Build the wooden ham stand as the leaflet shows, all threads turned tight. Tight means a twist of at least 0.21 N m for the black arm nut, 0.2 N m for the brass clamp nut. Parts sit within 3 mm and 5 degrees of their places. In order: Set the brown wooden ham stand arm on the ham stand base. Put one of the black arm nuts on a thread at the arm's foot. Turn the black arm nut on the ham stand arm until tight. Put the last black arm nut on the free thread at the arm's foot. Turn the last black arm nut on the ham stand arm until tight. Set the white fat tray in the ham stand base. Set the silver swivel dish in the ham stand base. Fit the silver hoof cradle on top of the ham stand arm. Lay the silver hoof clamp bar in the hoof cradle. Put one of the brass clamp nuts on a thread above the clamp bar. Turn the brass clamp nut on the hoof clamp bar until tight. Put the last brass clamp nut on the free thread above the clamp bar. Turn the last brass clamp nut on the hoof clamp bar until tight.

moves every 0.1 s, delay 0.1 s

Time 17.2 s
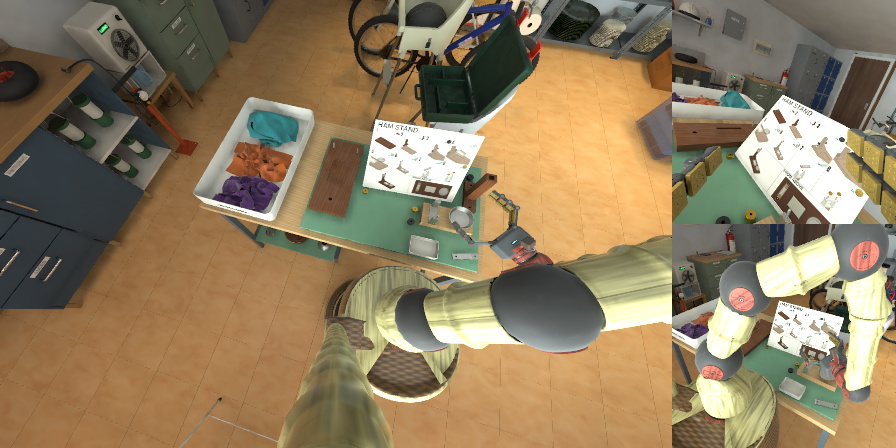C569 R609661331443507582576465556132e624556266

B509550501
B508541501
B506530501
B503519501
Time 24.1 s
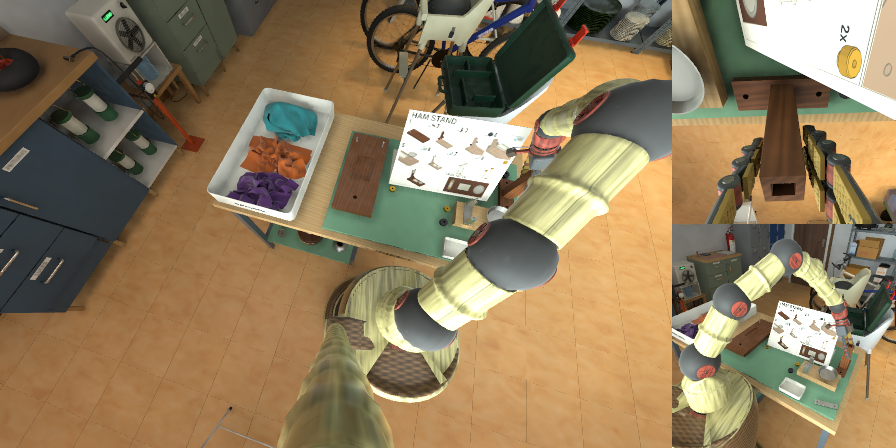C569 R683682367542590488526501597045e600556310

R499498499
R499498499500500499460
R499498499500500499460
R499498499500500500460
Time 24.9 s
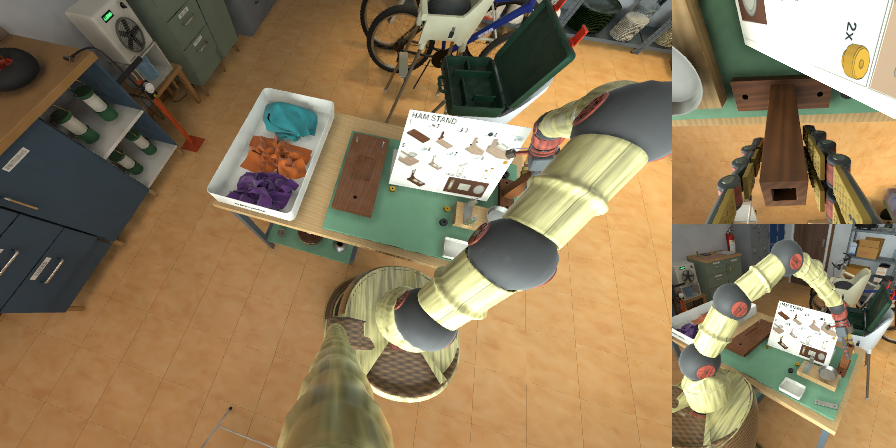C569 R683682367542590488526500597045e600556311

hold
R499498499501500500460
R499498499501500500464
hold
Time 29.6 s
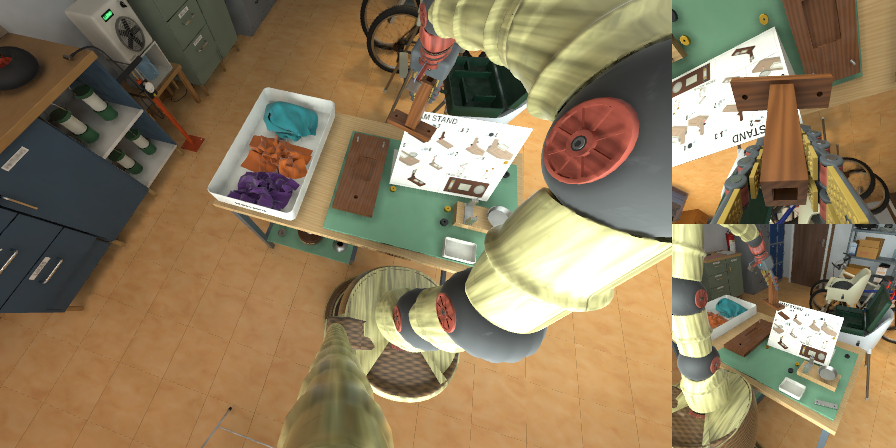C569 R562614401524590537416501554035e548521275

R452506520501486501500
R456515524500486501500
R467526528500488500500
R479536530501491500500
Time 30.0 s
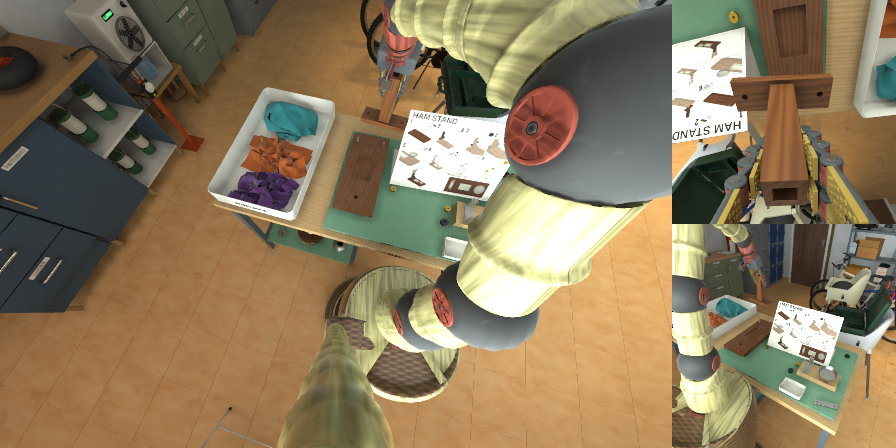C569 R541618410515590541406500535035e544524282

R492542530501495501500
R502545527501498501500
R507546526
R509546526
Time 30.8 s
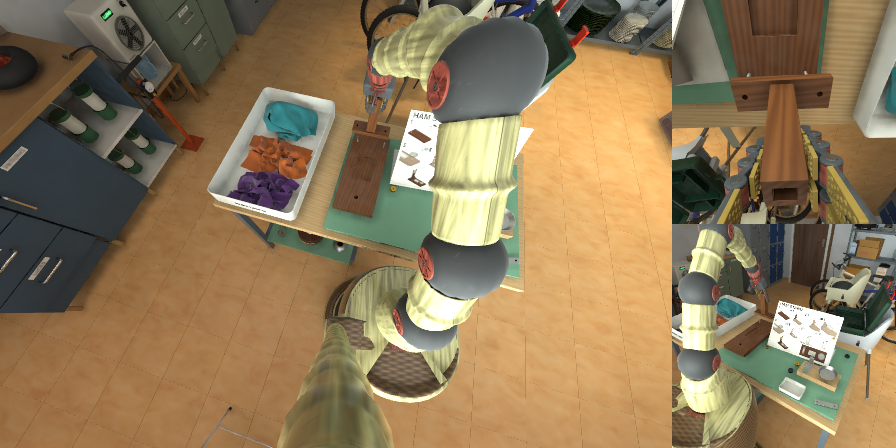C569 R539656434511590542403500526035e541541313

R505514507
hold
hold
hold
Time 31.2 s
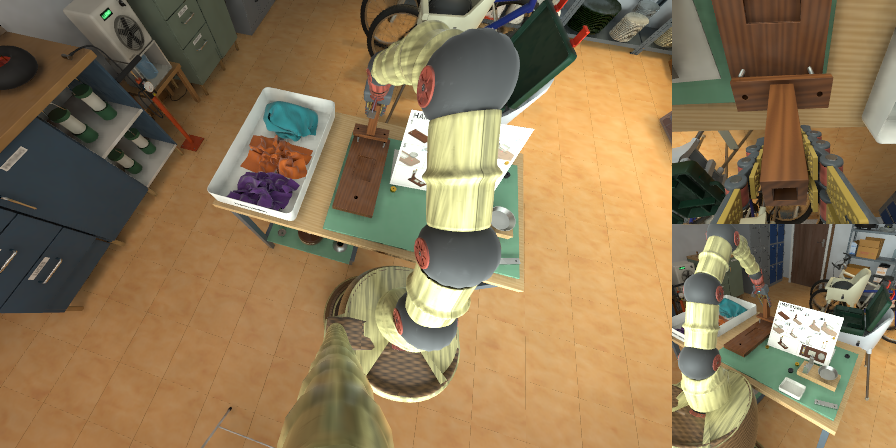C569 R540664438511590543403500526035e542546318

R501499500
hold
R502499500
hold
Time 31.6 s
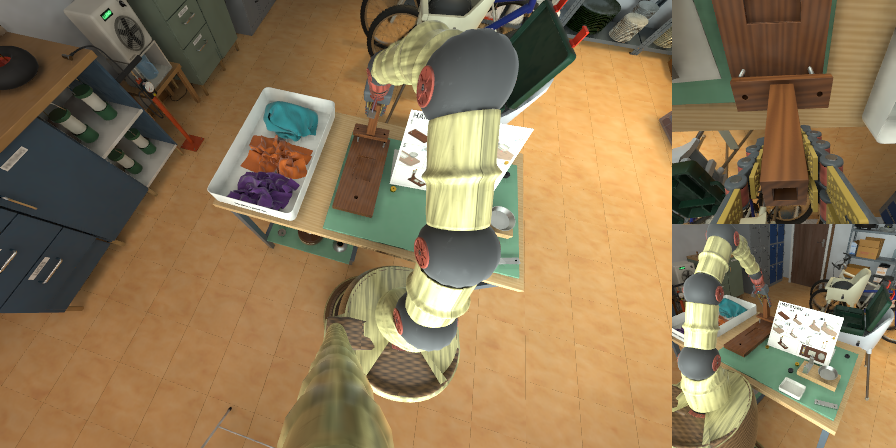C569 R540665438511590543403500526035e542546319

R502498499
hold
hold
R501498491
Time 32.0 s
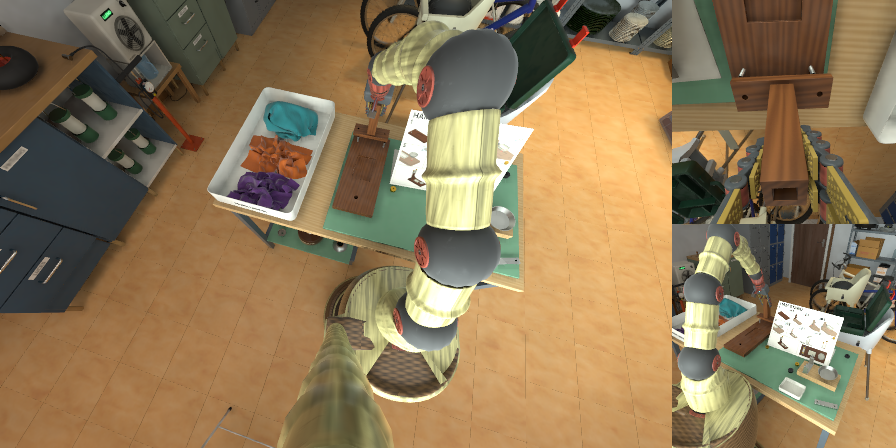C569 R541665439511590543403500526035e542547319

R502499484500501500500
R502499483
R501499487
R501500493
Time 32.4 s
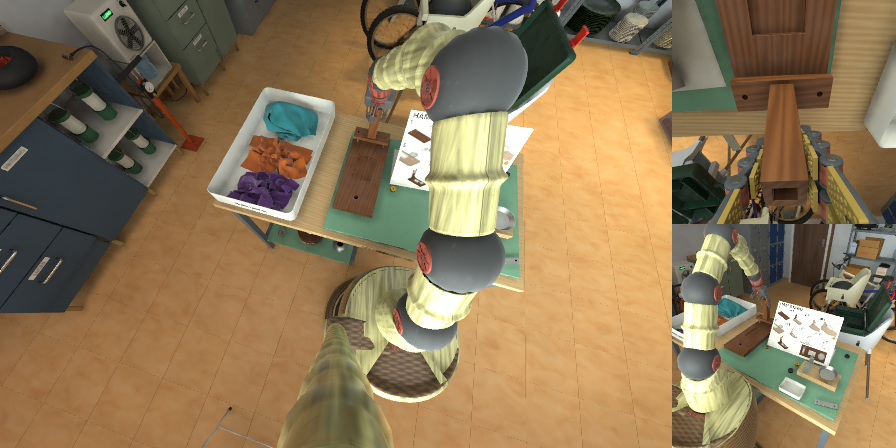C569 R541665433512589543404500527035e542545317

hold
hold
hold
hold
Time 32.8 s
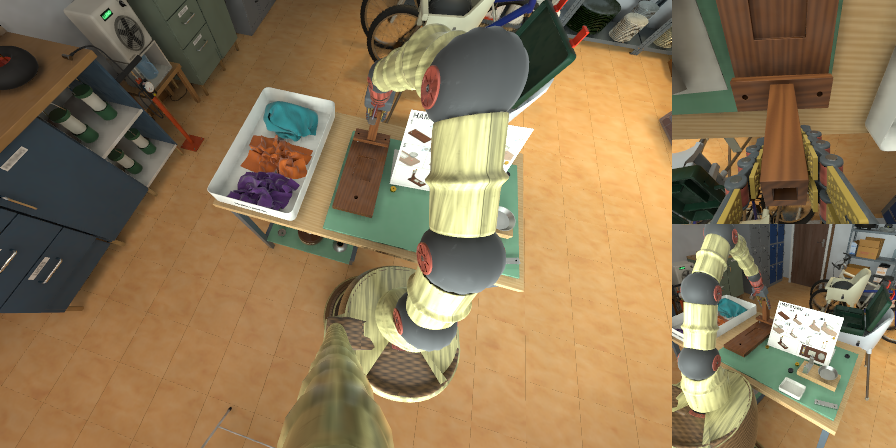C569 R541666433512590543404500527035e542544316

hold
R501496498
R501496497
R501496497
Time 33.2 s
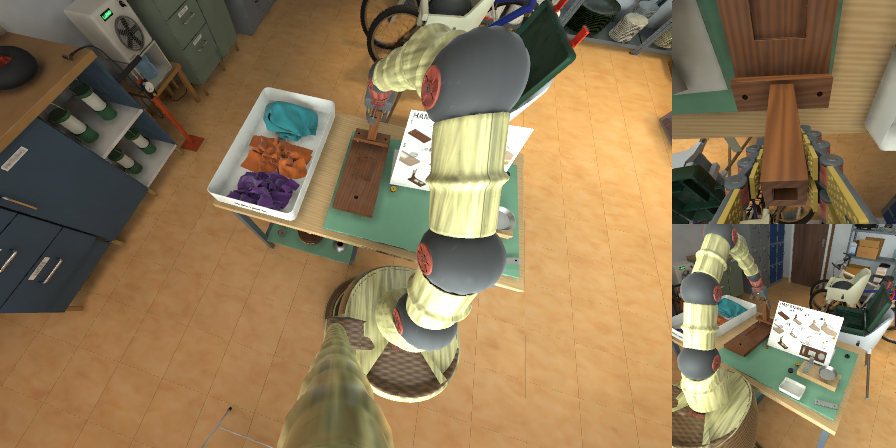C569 R541666432512590543404500527035e542544316

hold
hold
hold
R500499499
R500500499
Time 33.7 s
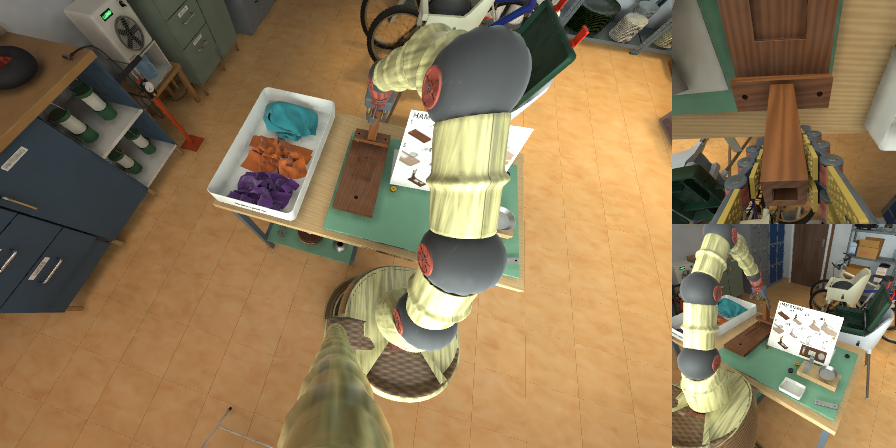C569 R541665432512590543404500527035e542544315

R501502498
R501503498
R501503499
R501503499
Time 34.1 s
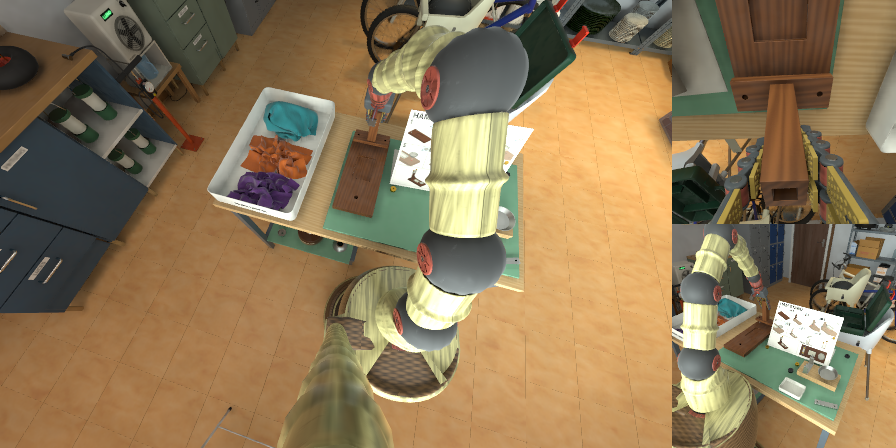C569 R541667432512590543404500527035e542544316

R501505499
R501498499
hold
hold
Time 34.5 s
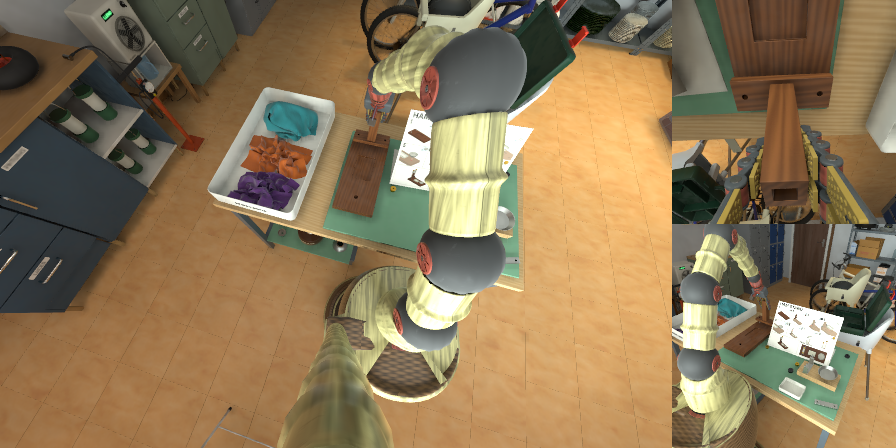C569 R541667433512590543404500527035e542545317

hold
hold
hold
hold
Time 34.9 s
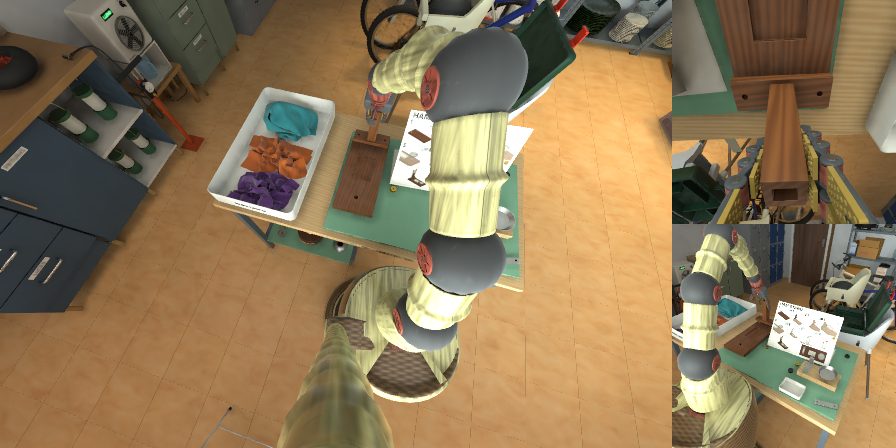C569 R541667432512590543404500527035e542545316

R501499499
R500501499
R500503499
R500505499
R501507499
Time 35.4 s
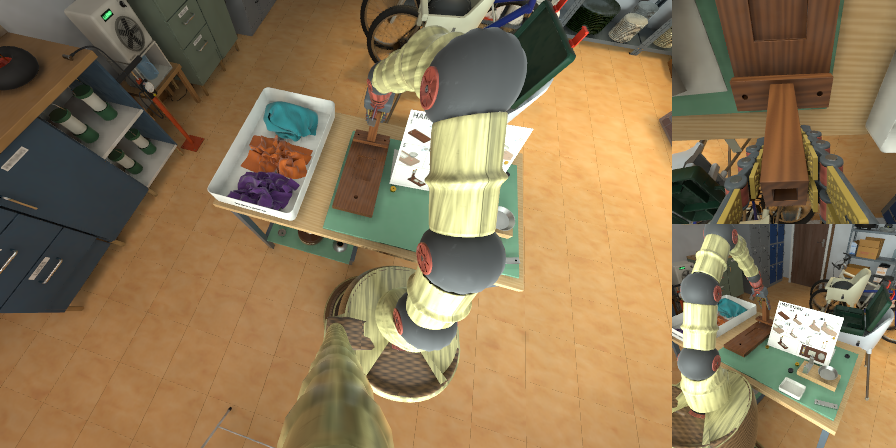C569 R541667433512590543404500527035e542545317

R501510499
R501498499500500500500
hold
R500498498
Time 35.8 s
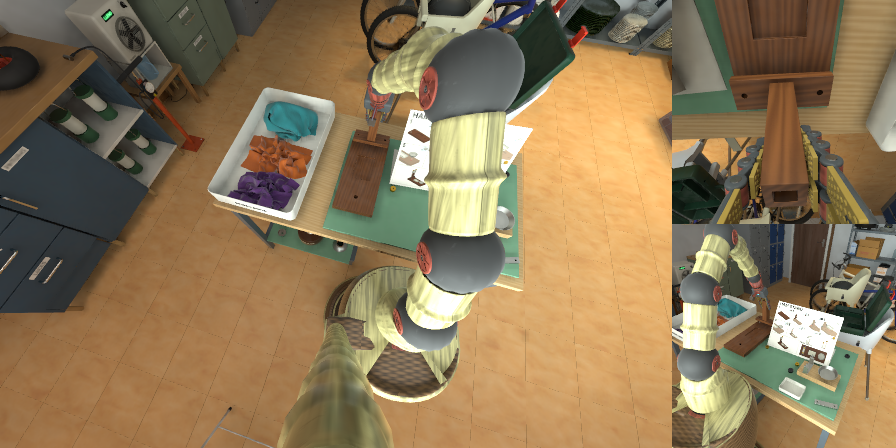C569 R541667433512589544404500527035e542545317

hold
hold
hold
hold
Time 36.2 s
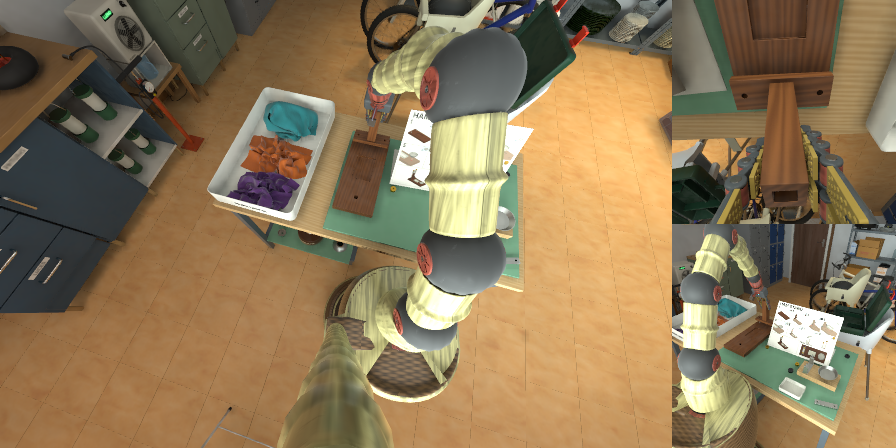C569 R541667433512589543404500527035e542545316

R501499498499499500500
R501500498
R501501498
hold
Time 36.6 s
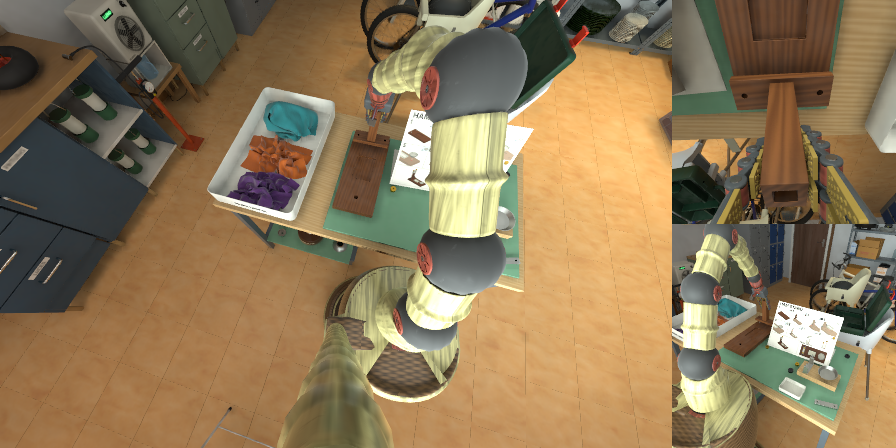C569 R541667433512590543404500526035e542545316

R501502498
hold
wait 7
R501498498500500500500
hold
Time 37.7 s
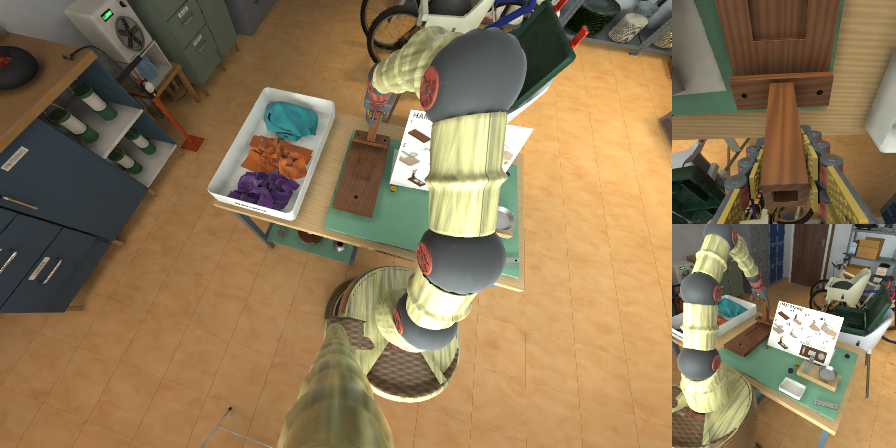C569 R541667433512589543404500526035e542545317

R502498498501500500500
R502498499503500499500
hold
hold
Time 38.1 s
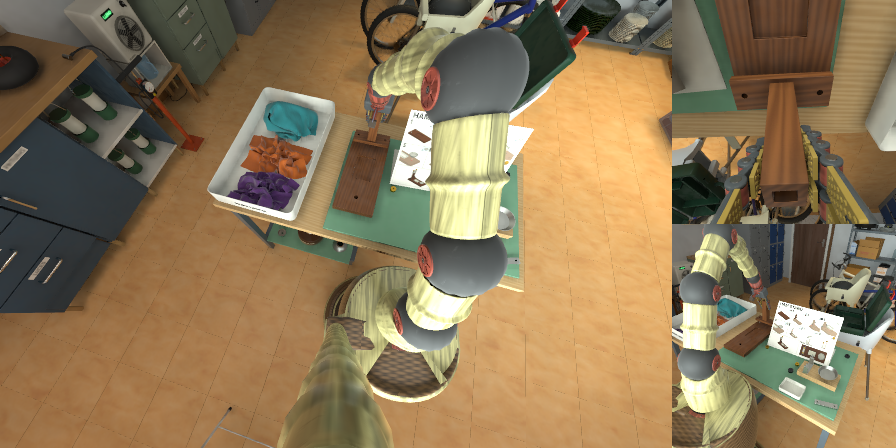C569 R541667432512588545404500526035e542544316

hold
R501497500
R500495500501501500500
R500495500
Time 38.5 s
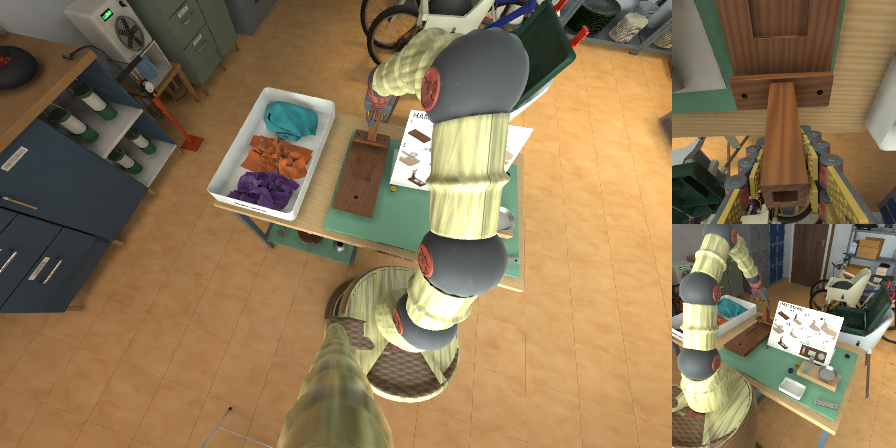C569 R541667432512588545404500527035e542544316

hold
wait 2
R501498498
R501499498
R501499498
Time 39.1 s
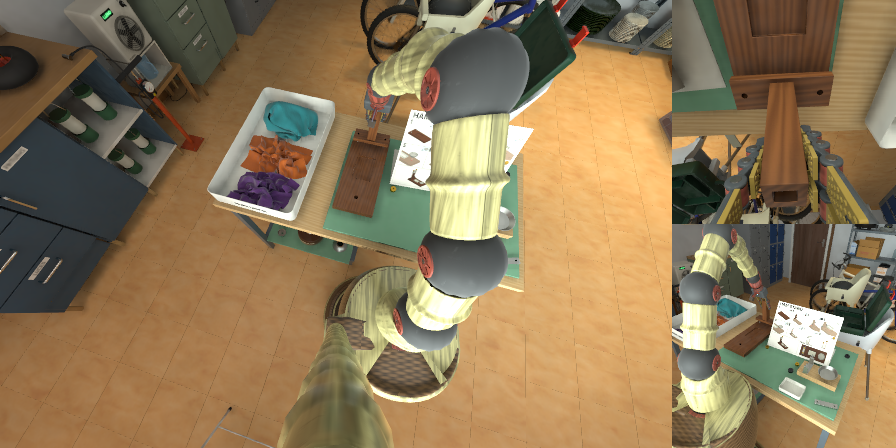C569 R541667433512588546404499527035e542544315

R501500499
R501500499
R501500499
R501501498
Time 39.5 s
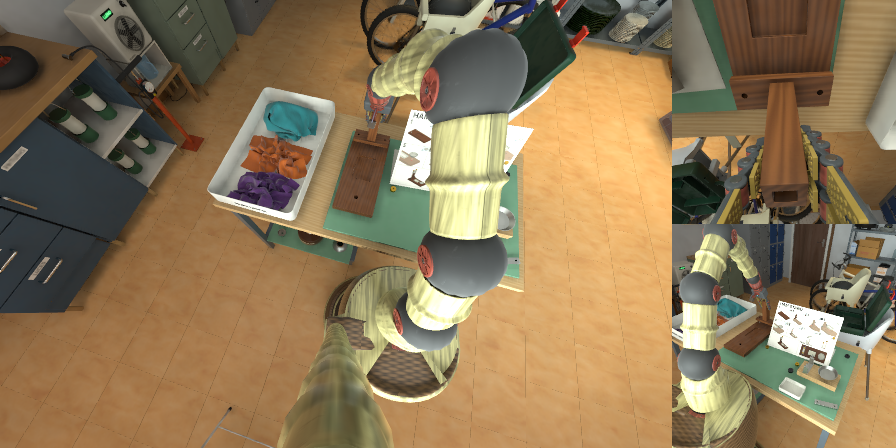C569 R541668433512588546404499527035e542545316

R501502498
R501503498
R501503499
R501503499
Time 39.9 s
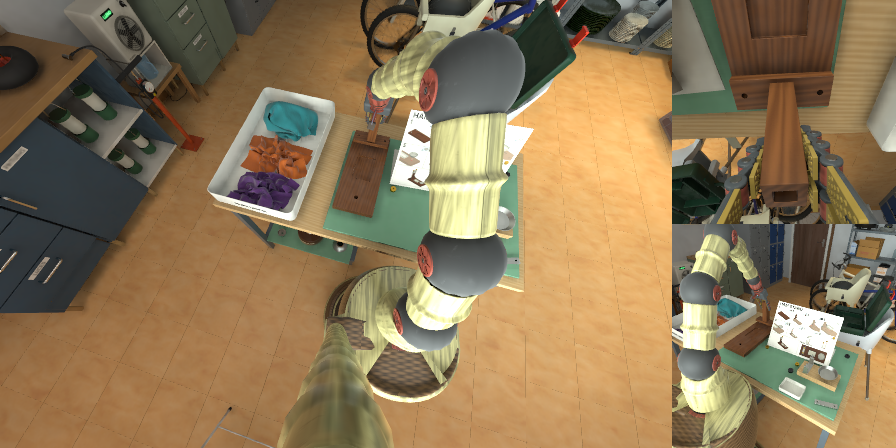C569 R541669433512588546404499527035e542545316

R501503499
R501503498
R501503498
R501503498
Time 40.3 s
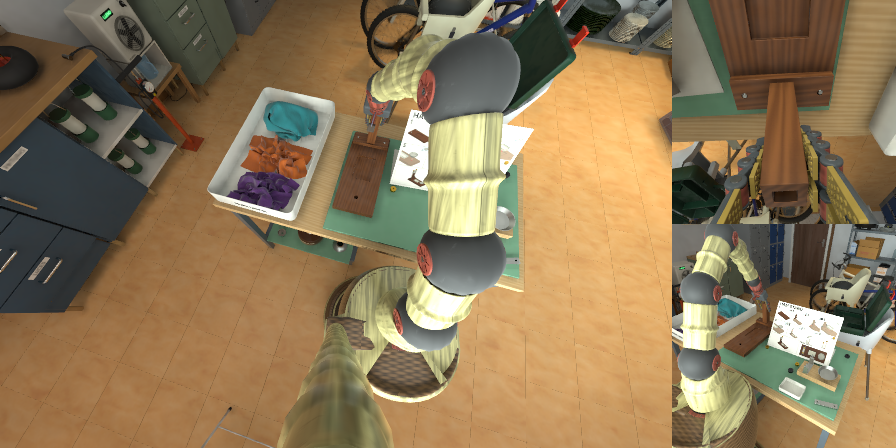C569 R541672433512588546404500527035e541546317

R501503499
R501503499
R500503499
R500503499
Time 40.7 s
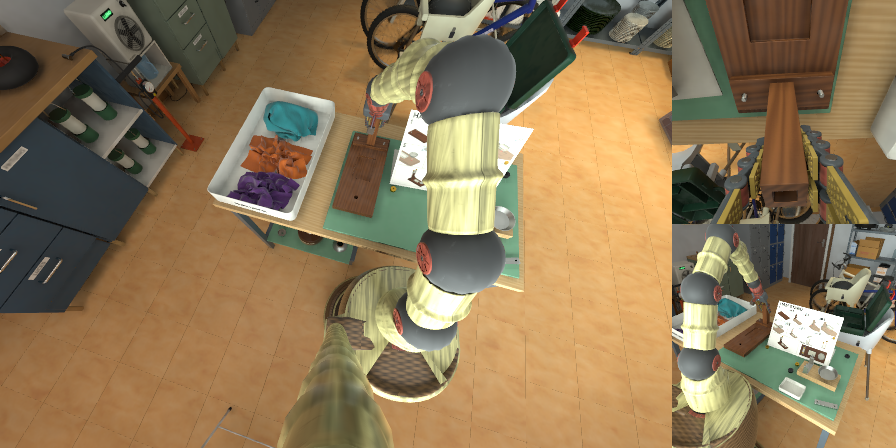C569 R541674433512588546404499527035e541548318

R501504498500500500500
R501498499
R501498498
hold
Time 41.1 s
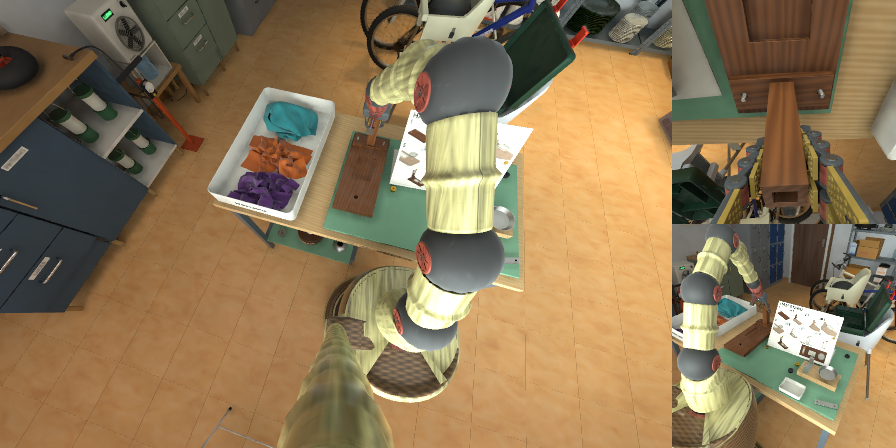C569 R541675433513588546404500527035e541548319

hold
hold
hold
R501498499500500500514
hold
